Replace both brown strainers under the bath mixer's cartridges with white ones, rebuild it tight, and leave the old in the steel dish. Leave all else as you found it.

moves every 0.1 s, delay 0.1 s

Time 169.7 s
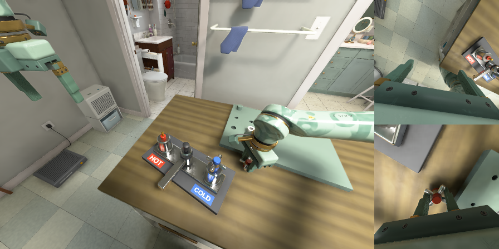C544 R556611309500600500484500599034e618537275 L416546322500600501600500491110e375514266

R500501499
hold
hold
R500499500500500500500
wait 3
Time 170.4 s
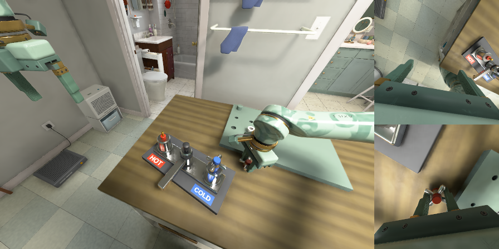C544 R556611309500600501484499599034e618537275 L416546322500600501600500491110e375514266

R500500499500500500516
hold
hold
hold
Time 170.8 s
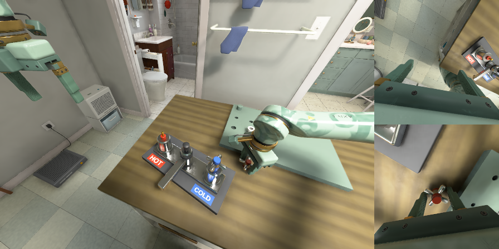C544 R556611309500600501484499599050e618537275 L416546322500600501600500491110e375514266

hold
R500492499
R500482499
R500472499
R500466500
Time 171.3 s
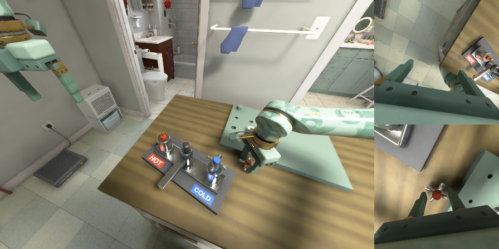C544 R556606309500600501484499599050e618536274 L416546322500600501600500491110e375514266

R496464500499501500500
R491464501499503500514
R482465503500506500500
R472466505500509500500
